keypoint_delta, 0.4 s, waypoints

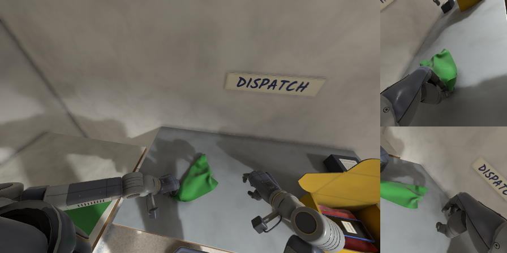R 221 522 233, -3 95 30, -24 -29 93, 16, tips 15 25 124, 15 69 125, 6 43 74, -10 40 66, -21 39 60. L -79 648 254, 2 100 2, -85 3 -53, 0, tips 15 -38 125, 17 -53 126, 6 -45 63, -10 -43 56, -22 -42 51. Base. Head 10 42. Camera 687, 0 67 74, 100 0 0

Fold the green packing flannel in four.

R469525538502504475489508482t500499500i500501500m500500499r500500499l500500500 L500500500t502484494i502515494m500500500r501500500l500500500 B500500500
